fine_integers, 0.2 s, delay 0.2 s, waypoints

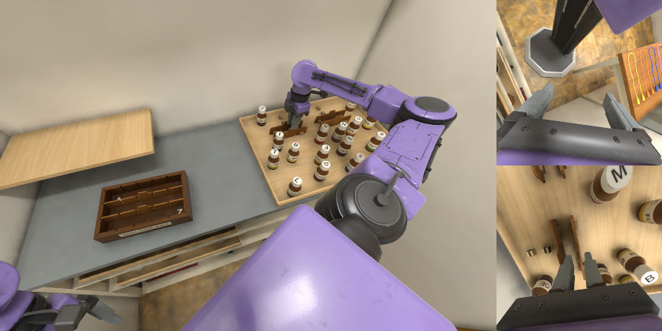R 403 -589 83, 0 0 -100, -90 43 0, 22. L 239 200 165, -50 1 -86, -54 77 32, 94. Base. Head -44 55. Camera 102 -50 640, 41 -40 -82, -69 -72 0
40284,-58870,8338,16779,-26557,-86,2235,23907,19987,16539,8831,-24842,-2456,9400,0,0,0,-7677,9633

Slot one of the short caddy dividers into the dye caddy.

40284,-58870,5138,16778,-26552,-92,2235,23942,19980,16497,8810,-24849,-2378,9400,1,1,2,-7591,9633
